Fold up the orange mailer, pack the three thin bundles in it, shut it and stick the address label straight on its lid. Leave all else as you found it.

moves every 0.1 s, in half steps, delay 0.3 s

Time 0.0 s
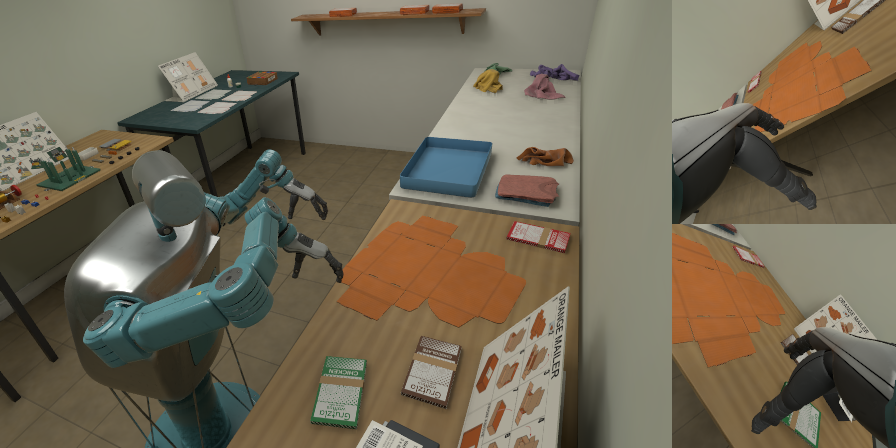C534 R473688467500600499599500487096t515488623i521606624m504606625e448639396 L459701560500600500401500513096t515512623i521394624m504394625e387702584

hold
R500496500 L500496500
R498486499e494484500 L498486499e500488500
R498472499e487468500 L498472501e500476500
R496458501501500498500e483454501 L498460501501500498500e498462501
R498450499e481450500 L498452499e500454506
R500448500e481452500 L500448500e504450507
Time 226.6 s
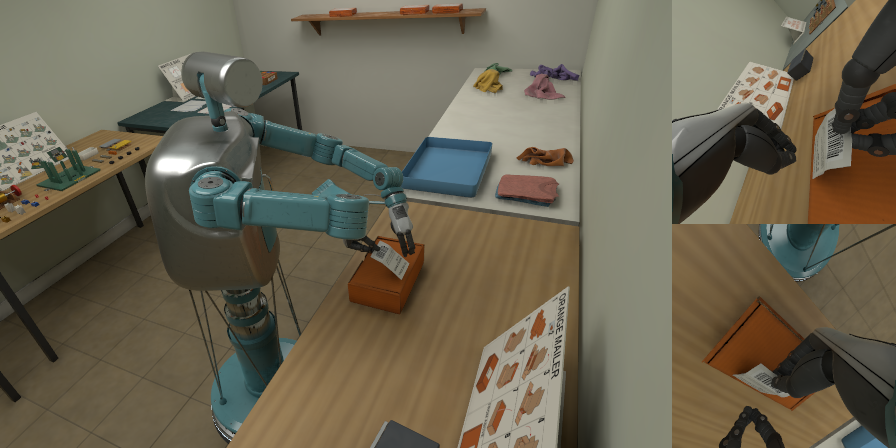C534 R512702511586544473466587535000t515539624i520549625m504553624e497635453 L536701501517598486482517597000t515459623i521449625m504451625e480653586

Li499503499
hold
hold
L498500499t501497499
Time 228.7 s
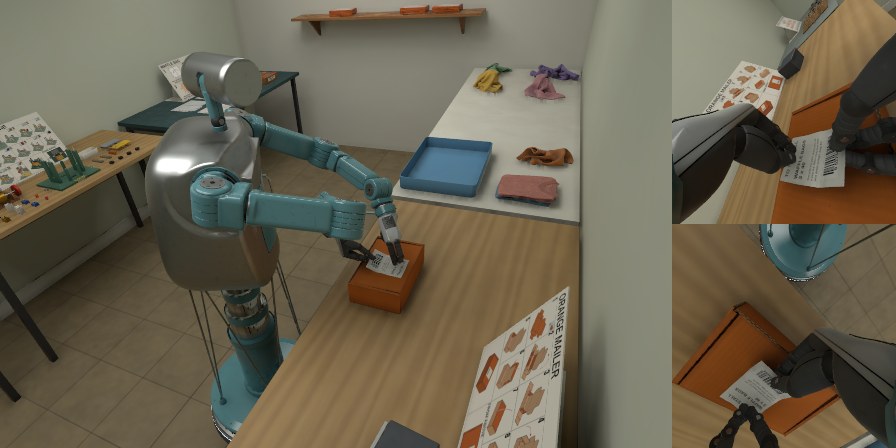C534 R510714513586542471467589531000t515539624i520549625m504549623e496642460 L528714505517597485482518597000t514459624i521449625m504451625e476661591

L502518501t504475488i498518491m501508495
Lt505470484i498521489m501510494
Lt505471484i498521489
L499514502
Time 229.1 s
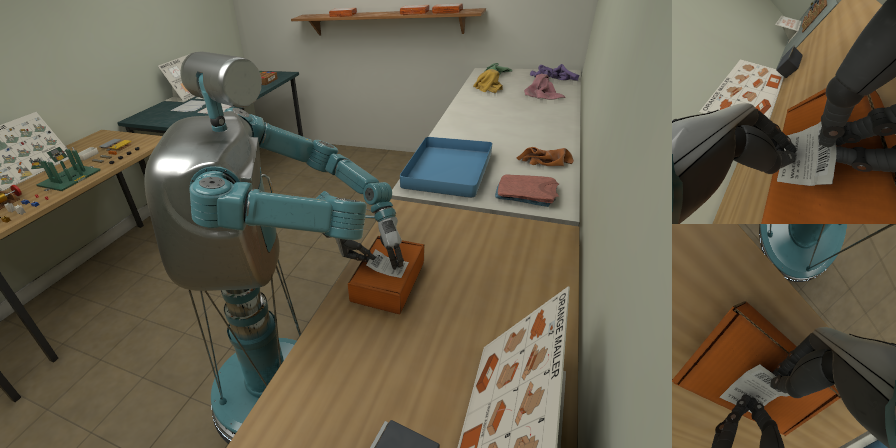C534 R510714513586542471467589531000t515538624i521548625m504550624e496642460 L528715505517597485482518597000t514457623i521450625m504451624e475661591

R502502501500500500500
Lt505471485i498521489
hold
hold
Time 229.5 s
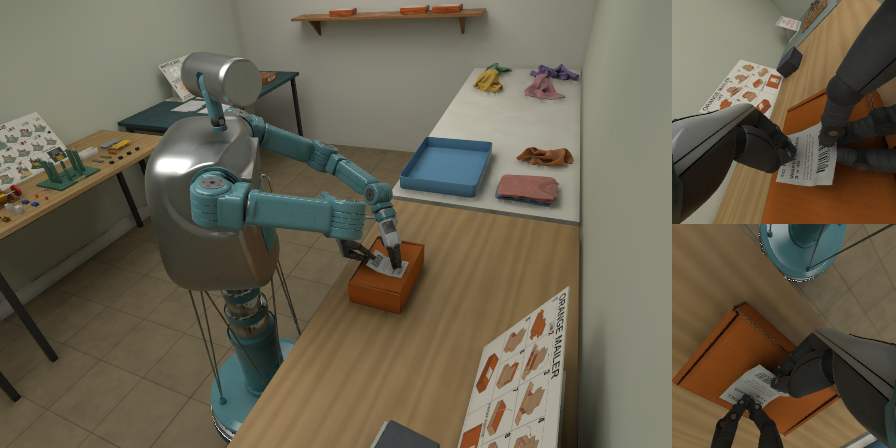C534 R510714513586542471467589531000t515538624i521548625m504550624e496642460 L528715504517597485482518597000t514456622i521451625m507451625e475661591

R502502501500500500500i500499499
hold
Lt505472484i498520489
Lt504473484m497509495
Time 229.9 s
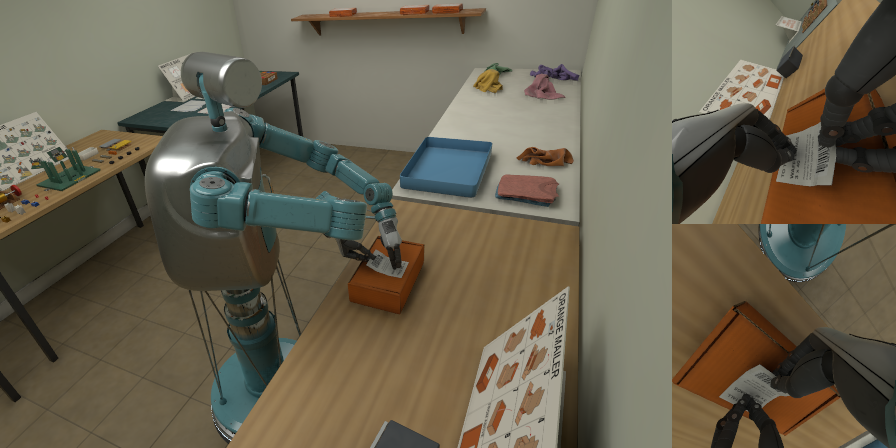C534 R510714513586542471467589532000t515538624i521548625m504551624e496642460 L528715504517597485482518597000t514455623i521451625m507451625e475661591

Ri500501500 Li499519490m497508495
Rt501507498i500499500 Li498519489
Rt500499500i500501500 Lm502508495
Rt500498500i500501501m500501500 Lt507475486i499519490
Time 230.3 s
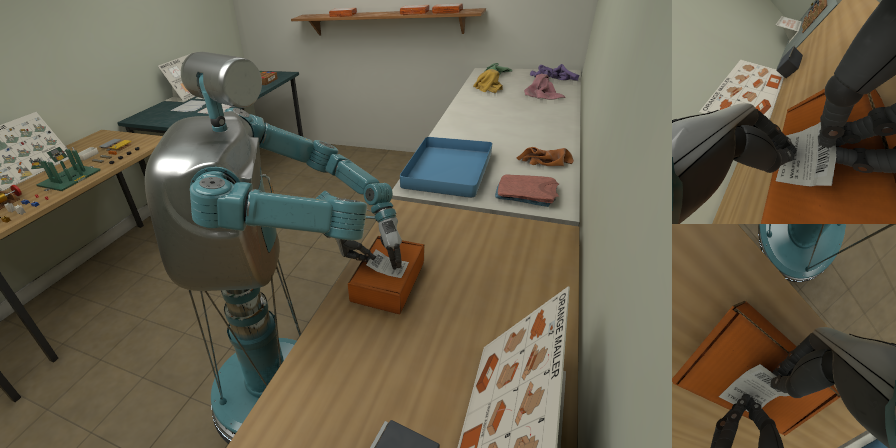C534 R510714513586542472467589532000t515538624i521548625m504551624e496642460 L528715504517597485482518597000t513454622i521451625m504451625e475662591

Rt500498500i500503501m500502500 Lm502509495
Rt500499500m500504501
Rt500497500i500505501m500506501
Rt501493500i500510500m500512502 Lt506478488i499516491m503507496
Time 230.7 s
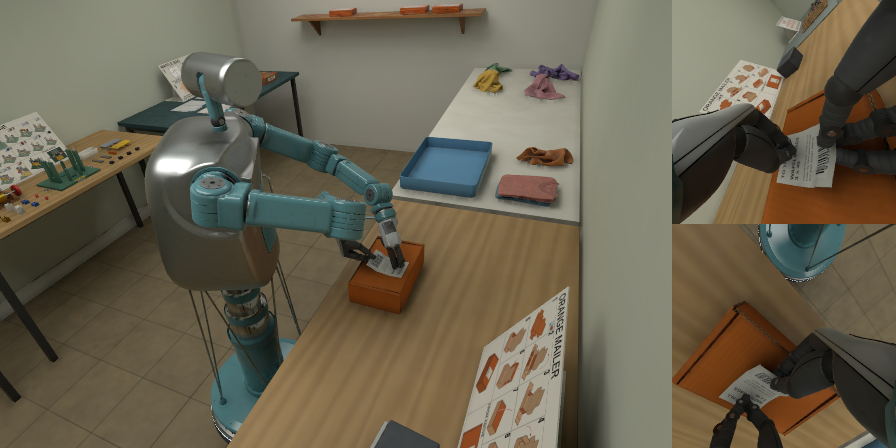C534 R510714513586543472467589532000t515536625i521548625m504551623e496642460 L528715504517597485482518597000t512453621i521452624m503451624e475662591

Rm500515502 Lt505486493i499511495m502505498
Rt500497500i500510500m500518503 Lt503493497i501506498m502502500
Rt500501499i500506499m499519503 Lt502501499i502501500m500500501
Rt500502500m499520504 Lt500505501i500498501m500499501
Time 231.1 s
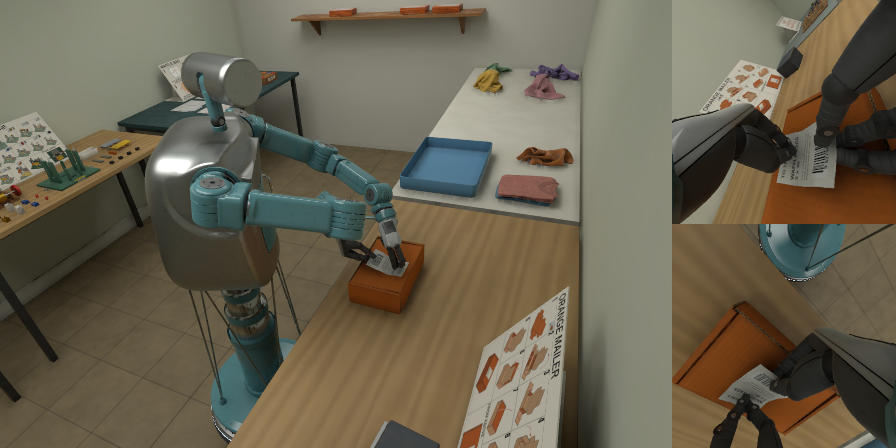C534 R510713513586542471467589532009t515531625i521557626m505553622e496642459 L528715504517597485482518597000t512453621i521452624m503451624e475662591

Ri501502500m499521505
Rm499521505e504482522 Li500497501m500499500
R497510503496500501500m499522506e508452542
Ri500502500m499523505e507432559 Lt502494498i500502500m500502499
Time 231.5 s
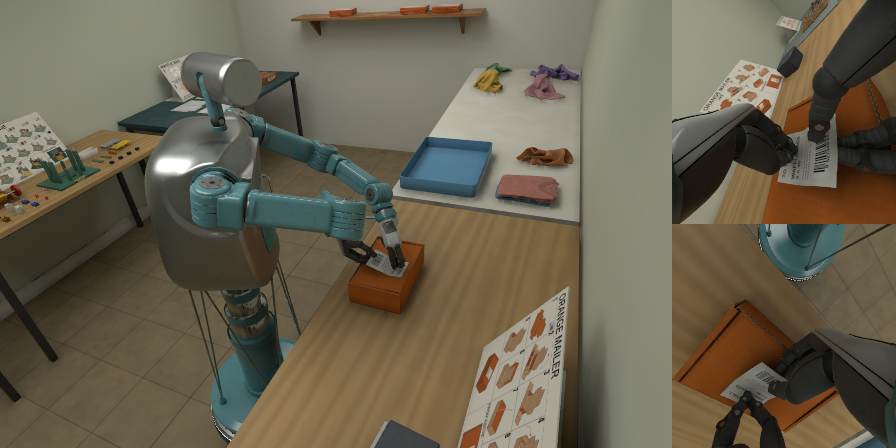C534 R510713512586543472467589532012t515531624i521560625m504556622e496641459 L529715504517597485482518597000t513457622i523453625m503450626e475661591

Ri500502500m499524506e501426565 Lt504481492i499510495m501507496
R498512501m499525505e493426571 Lt506471485i497518490m501511494
Rm499525505e485430575 Lm502510494
Rm499526504e475434582 Li496511493
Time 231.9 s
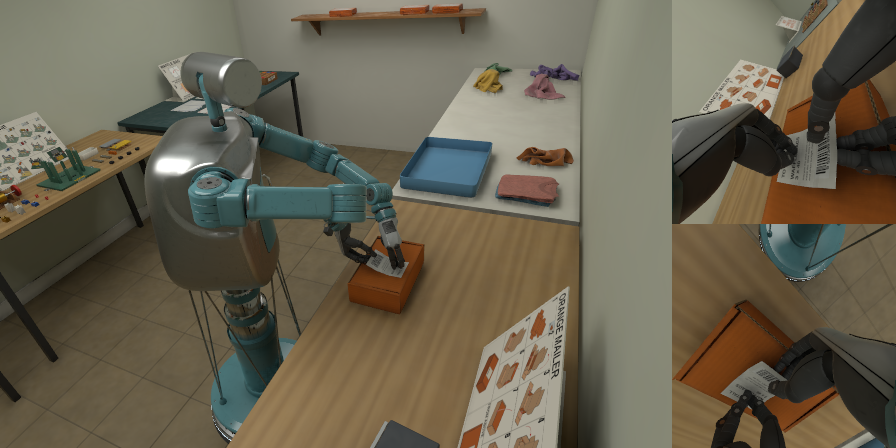C534 R510712513586542471467589532014t515531625i521562625m504558623e498628468 L529715504517597485482518597000t513456621i524454624m503450625e475662591

Re468442584 Lt506479489i498512492
Rm499526504e461450586 Li499513492m502511494
R491514501i500499500m499526504e459464579 Li499514492
R477514508m499527504e470490558 Lt505482489i499513493m501511494
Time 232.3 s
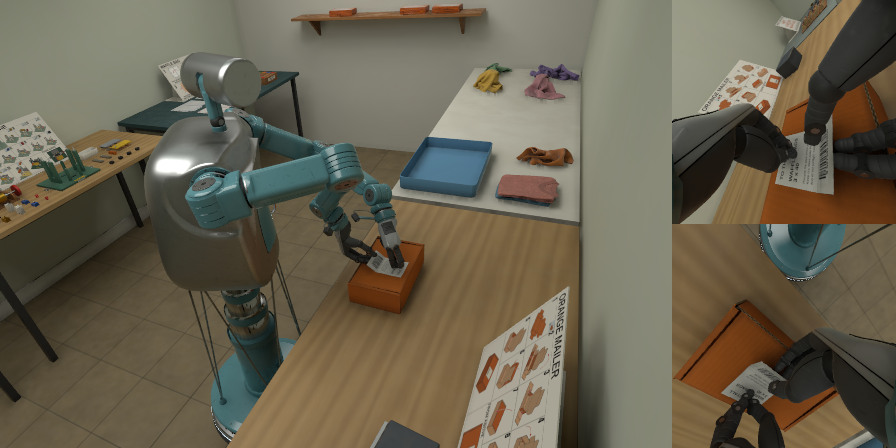C534 R510712513586542471467589532015t515531625i521563625m504560625e493612482 L528716504517597485482518597000t513448619i520457622m503449625e475661591

R459512512e482508538 Lt503489494i500509497m500509496
R443506514m499527503e484506533 Lt502496497i501503499m500506497
R433490509498500501500e483494528 Lt502503500i504498501m502503499
R426460494m500515501e480468517 Lt502510503i506494503m502502500
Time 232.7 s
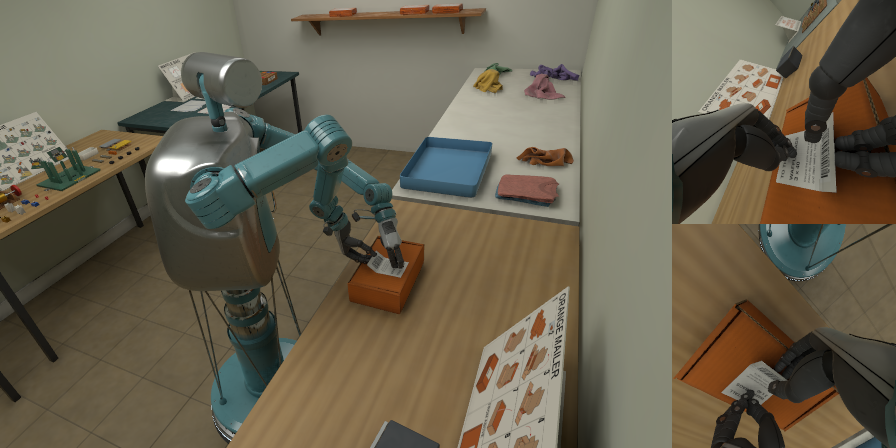C534 R508712514586542471467589532016t515531625i521562625m504562625e488606493 L528716504517597485482518597000t513448619i520457622m503449625e475662591

R427448484m501487499e474450515 Lt499509502
R458468487m501477498e479468514 Li503493503
R489490495
R501500498m500487498 Lt497507502
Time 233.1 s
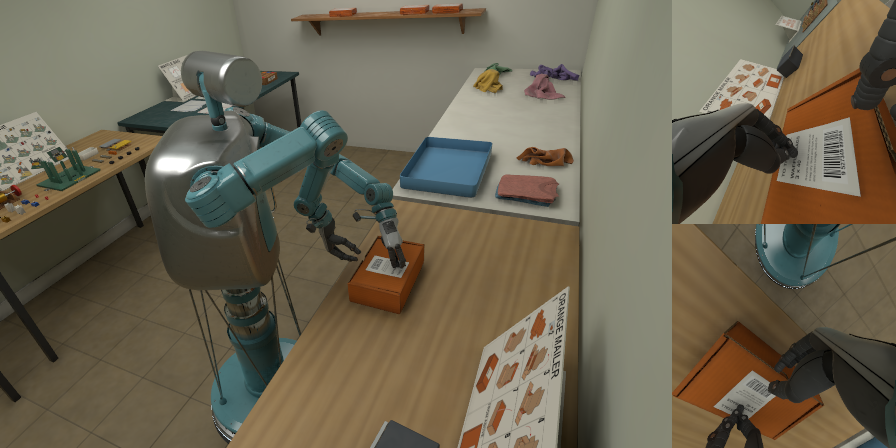C534 R492706513586542471467589531027t515531625i521562625m503585628e484601497 L529716504517597485482518597000t513450618i522457623m503449625e475662591

Li503493503m501500500
L494506505t497507501i504493503
L486490510t496507501i504492503
L476480516
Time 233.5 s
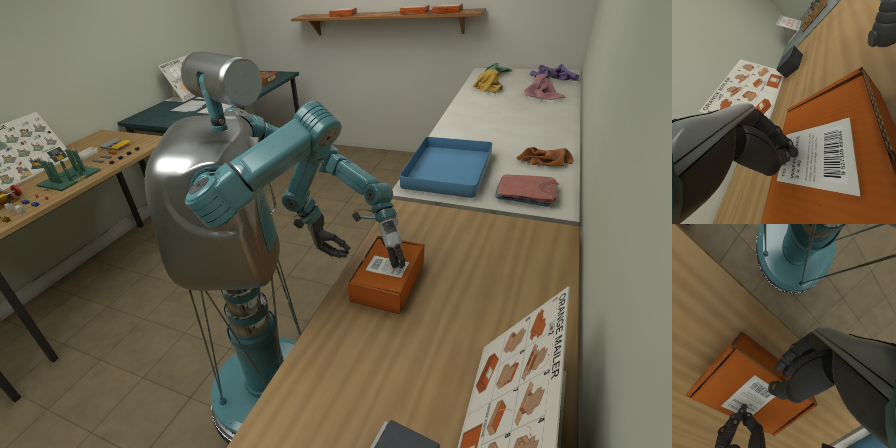C534 R490705513586542471467589531017t515531625i521562625m504564626e482599498 L529716504517597485482518597000t513451618i522457623m503450625e475661591

L465484519i503494502
L463504518
L476522509
L493526504i499501500
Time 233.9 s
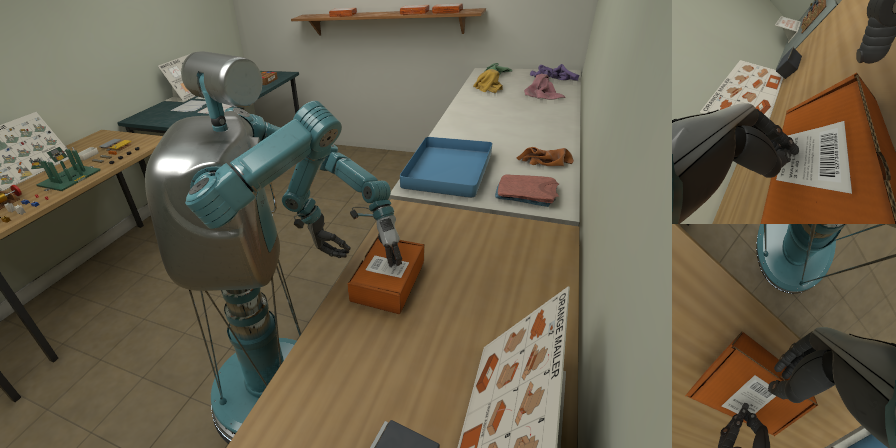C534 R490704513586542471467589531016t515532625i521562625m504562626e482599498 L524713507517597486482517597000t514453618i526450626m504451625e474661597

L500518500i498501499m500499500
L499508502
L497496503i499500500
L487486509
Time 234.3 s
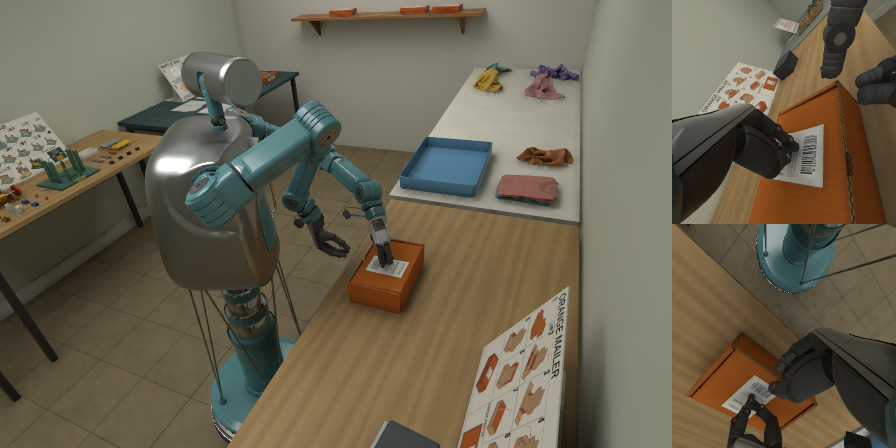C534 R490704513586542471467589531016t515532625i521562625m504562626e482599498 L521716508517597485482518597000t514454618i526450626m504451625e472663599

L468480515
L458488521
L466506517
L481520509
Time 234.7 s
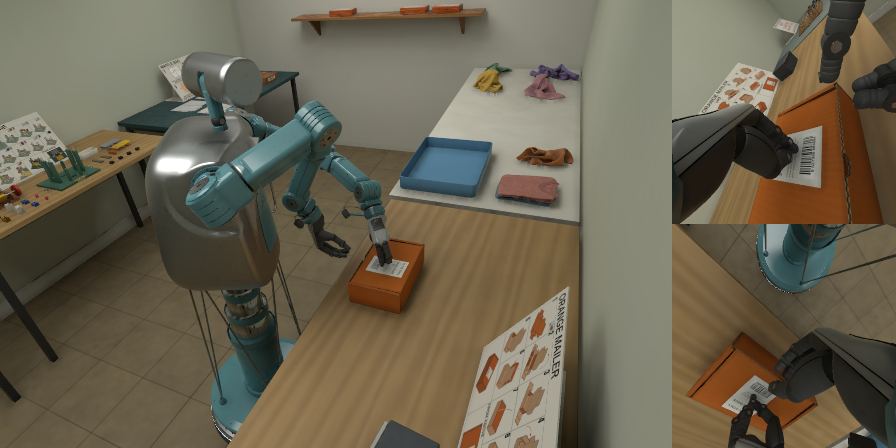C534 R490705513586542471467589531016t515532625i521562625m504562626e482599498 L517713510517597486482517597000t514454618i525451625m504452624e471662602

L491522501
L498516501
L499508502m500499500
L499494502
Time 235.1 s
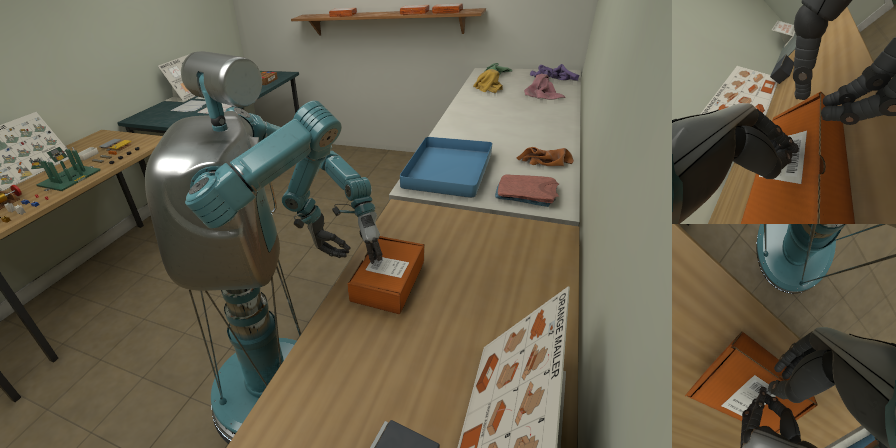C534 R490705513586542471467589531016t515532625i521562625m504562626e482599498 L513715512517597485482518597000t514454618i525450626m504452624e468664606

L500466500
L500438500
L500426500e519464512
L500438500
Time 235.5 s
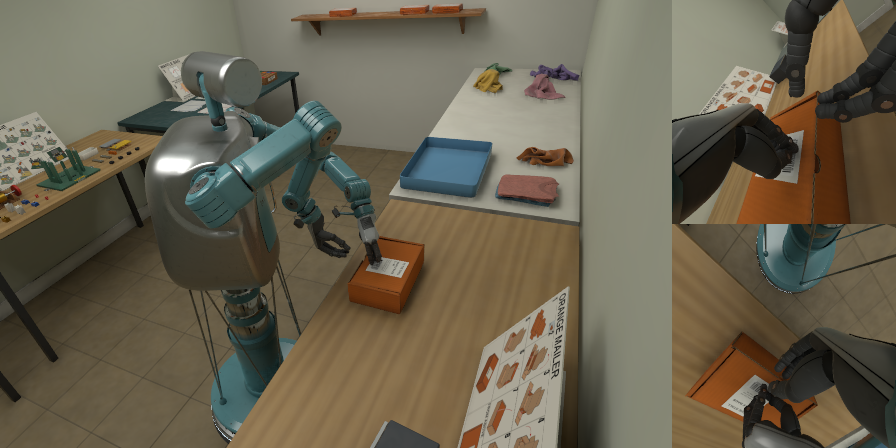C534 R490705513586542471467589531016t515532625i521562625m504562626e482599498 L512715513517598486482517597000t514454618i525450626m504452624e469663606

L500466500
hold
hold
hold
